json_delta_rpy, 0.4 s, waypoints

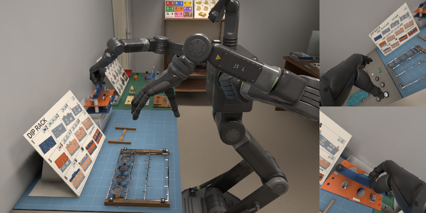R 648 -123 247, -1 0 -100, 100 -1 -1, 3, tips 14 37 124, 24 54 126, 6 56 125, -10 43 56, -22 42 50. L 306 473 370, 0 0 -100, -100 0 0, 96, tips 15 12 123, 21 -106 124, 4 -106 125, -13 -107 122, -28 -104 102. Base. Camera 274 1121 687, 3 -91 -42, -100 -4 0

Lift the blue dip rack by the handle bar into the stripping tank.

{"right": {"position": {"x": 64.6, "y": -19.0, "z": -9.8}, "rotation": {"roll": 0.2, "pitch": -0.4, "yaw": 0.5}, "grip": 0.00, "thumb": {"thumb_x": 2.6, "thumb_y": 18.1, "thumb_z": -7.0}, "index": {"index_x": -2.2, "index_y": -10.1, "index_z": -3.6}, "middle": {"middle_x": -0.5, "middle_y": -8.8, "middle_z": -4.3}, "ring": {"ring_x": -0.1, "ring_y": 0.2, "ring_z": -0.1}, "little": {"little_x": 0.7, "little_y": -0.8, "little_z": 0.6}}, "left": {"position": {"x": 0.3, "y": -0.1, "z": 0.0}}, "base": {"forward": 0.0, "left": -0.1, "turn_left": 0.0}}
